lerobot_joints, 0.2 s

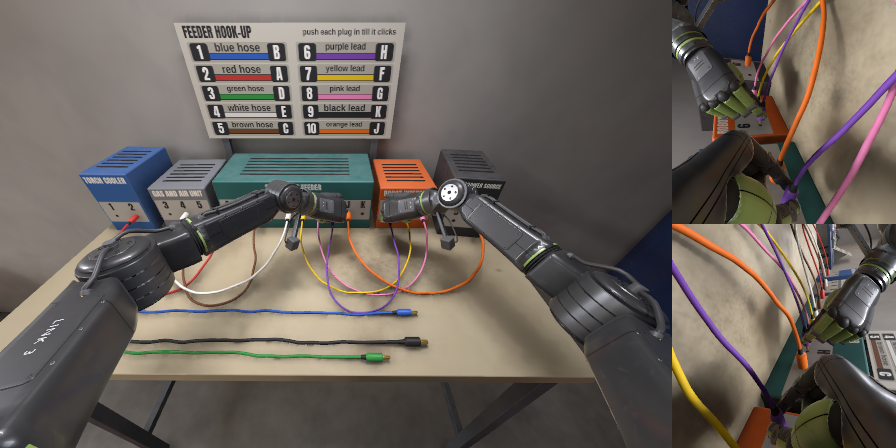R joints 71 30 -64 59 96 -48 -93, 702 -148 66, 67 3 -75, -4 100 1, 2, tips 15 34 124, 16 59 126, 7 45 63, -10 43 56, -22 42 51. L joints 79 18 -83 60 90 -35 -69, 700 18 66, 67 0 -74, 0 100 0, 3, tips 14 -34 124, 16 -58 126, 7 -45 62, -10 -43 56, -22 -42 51. Torso joints 394. Base. Camera 111 1 515, 79 1 -62, 1 -100 0
{"right_j1.pos": 70.6, "right_j2.pos": 30.1, "right_j3.pos": -63.7, "right_j4.pos": 59.4, "right_j5.pos": 96.4, "right_j6.pos": -48.0, "right_j7.pos": -92.9, "right_grip.pos": 3, "right_thumb_x.pos": 15.3, "right_thumb_y.pos": 34.3, "right_thumb_z.pos": 123.9, "right_index_x.pos": 15.6, "right_index_y.pos": 59.0, "right_index_z.pos": 125.9, "right_middle_x.pos": 6.7, "right_middle_y.pos": 44.6, "right_middle_z.pos": 62.7, "right_ring_x.pos": -10.4, "right_ring_y.pos": 43.2, "right_ring_z.pos": 55.8, "right_little_x.pos": -22.2, "right_little_y.pos": 42.0, "right_little_z.pos": 50.7, "left_j1.pos": 79.3, "left_j2.pos": 18.2, "left_j3.pos": -83.0, "left_j4.pos": 59.5, "left_j5.pos": 89.6, "left_j6.pos": -34.9, "left_j7.pos": -69.1, "left_grip.pos": 3, "left_thumb_x.pos": 14.5, "left_thumb_y.pos": -33.6, "left_thumb_z.pos": 124.0, "left_index_x.pos": 15.7, "left_index_y.pos": -58.2, "left_index_z.pos": 125.8, "left_middle_x.pos": 6.8, "left_middle_y.pos": -45.1, "left_middle_z.pos": 62.0, "left_ring_x.pos": -9.9, "left_ring_y.pos": -43.3, "left_ring_z.pos": 55.7, "left_little_x.pos": -21.7, "left_little_y.pos": -41.7, "left_little_z.pos": 50.9, "t1.pos": 393.8, "forward.pos": 0.0, "left.pos": 0.0, "turn_left.pos": 0.0}

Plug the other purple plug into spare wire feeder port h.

{"right_j1.pos": 70.9, "right_j2.pos": 29.1, "right_j3.pos": -63.6, "right_j4.pos": 57.7, "right_j5.pos": 96.3, "right_j6.pos": -48.1, "right_j7.pos": -93.3, "right_grip.pos": 0, "right_thumb_x.pos": 16.1, "right_thumb_y.pos": 47.6, "right_thumb_z.pos": 119.8, "right_index_x.pos": 18.0, "right_index_y.pos": 45.2, "right_index_z.pos": 121.0, "right_middle_x.pos": 6.6, "right_middle_y.pos": 44.8, "right_middle_z.pos": 63.4, "right_ring_x.pos": -10.7, "right_ring_y.pos": 42.7, "right_ring_z.pos": 55.6, "right_little_x.pos": -21.7, "right_little_y.pos": 42.0, "right_little_z.pos": 50.6, "left_j1.pos": 79.3, "left_j2.pos": 17.0, "left_j3.pos": -82.6, "left_j4.pos": 57.3, "left_j5.pos": 90.0, "left_j6.pos": -35.1, "left_j7.pos": -70.1, "left_grip.pos": 0, "left_thumb_x.pos": 15.8, "left_thumb_y.pos": -47.6, "left_thumb_z.pos": 119.2, "left_index_x.pos": 17.6, "left_index_y.pos": -44.2, "left_index_z.pos": 120.9, "left_middle_x.pos": 6.8, "left_middle_y.pos": -44.4, "left_middle_z.pos": 62.6, "left_ring_x.pos": -10.0, "left_ring_y.pos": -43.6, "left_ring_z.pos": 55.4, "left_little_x.pos": -20.9, "left_little_y.pos": -40.9, "left_little_z.pos": 50.8, "t1.pos": 393.8, "forward.pos": 0.1, "left.pos": 0.0, "turn_left.pos": 0.0}
